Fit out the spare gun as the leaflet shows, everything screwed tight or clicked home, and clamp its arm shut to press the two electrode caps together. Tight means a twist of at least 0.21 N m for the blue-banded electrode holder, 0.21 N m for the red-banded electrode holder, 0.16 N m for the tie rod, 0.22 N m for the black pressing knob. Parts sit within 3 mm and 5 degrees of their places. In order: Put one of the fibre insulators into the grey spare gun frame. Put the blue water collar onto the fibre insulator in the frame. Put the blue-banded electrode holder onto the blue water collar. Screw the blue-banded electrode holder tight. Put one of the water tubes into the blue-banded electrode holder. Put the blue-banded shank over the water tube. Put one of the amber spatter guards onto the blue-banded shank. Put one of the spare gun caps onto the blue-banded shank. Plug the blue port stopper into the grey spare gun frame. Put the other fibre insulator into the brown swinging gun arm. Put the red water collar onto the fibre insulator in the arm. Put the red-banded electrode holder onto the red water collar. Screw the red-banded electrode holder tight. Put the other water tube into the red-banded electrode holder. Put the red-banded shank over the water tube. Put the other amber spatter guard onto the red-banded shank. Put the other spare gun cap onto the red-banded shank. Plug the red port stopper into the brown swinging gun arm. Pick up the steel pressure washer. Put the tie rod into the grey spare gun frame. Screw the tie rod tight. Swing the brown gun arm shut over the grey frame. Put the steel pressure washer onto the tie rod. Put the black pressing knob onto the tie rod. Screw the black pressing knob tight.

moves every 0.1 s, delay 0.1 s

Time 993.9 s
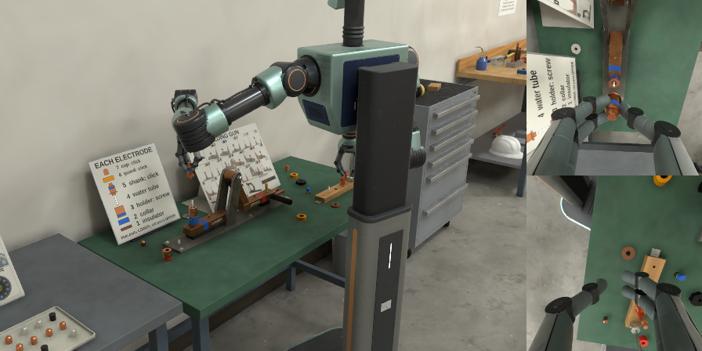C521 R585695773500600500411500545019t500482646i512518647m488517647e626656708 L437662703500600500575500433010t500514645i512486647m488488646e453606625

L503510501
L503523501
L503527500
R500499499 L502521500
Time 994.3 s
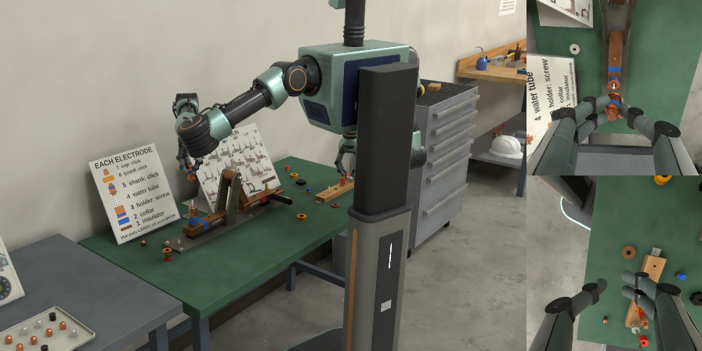C521 R586695773500600500411500545019t500482646i512518647m488517647e626656708 L438668704500600500575500433010t500514645i512486647m488488646e457616627

L502511500
hold
hold
hold
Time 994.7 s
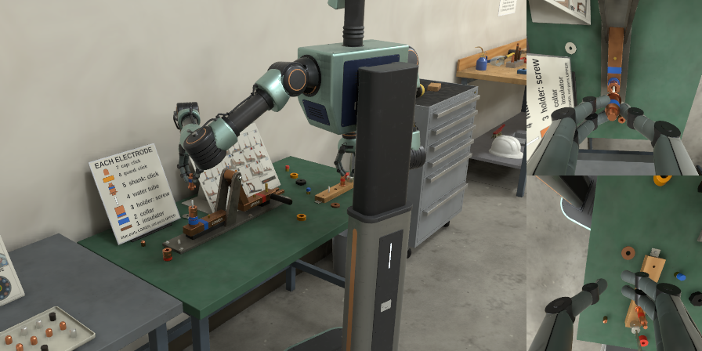C521 R585695773500600500411500545019t500482646i512518647m488517647e626656708 L438672704500600500575500433010t500514645i512486647m488488646e459620627

hold
L501509499500500501500
L501519499
L502521498
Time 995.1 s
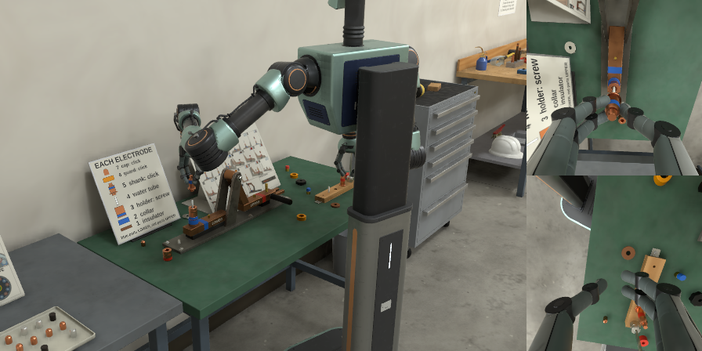C521 R585695773500600500411500545019t500482646i512518647m488517647e626656708 L438677704499600500575501433010t500514645i512486647m488488646e462623628

L502516498501500501500
L501512499
L501508500
L502503500
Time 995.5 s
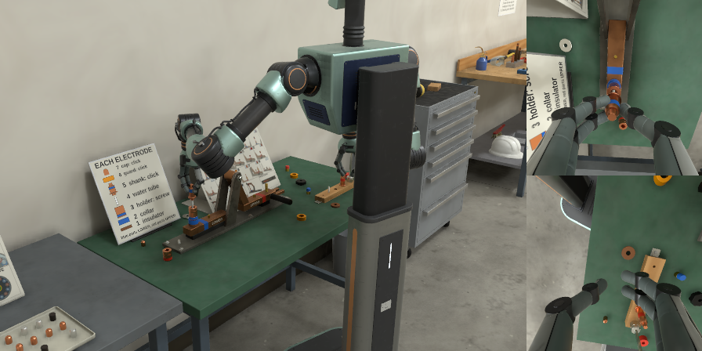C521 R585695773500600500411500545019t500482646i512518647m488517647e626656708 L438683703499600501575502433010t500514645i512486647m488488646e465627628

hold
hold
hold
L501504499
L501509499t500485494i500513495m500511496
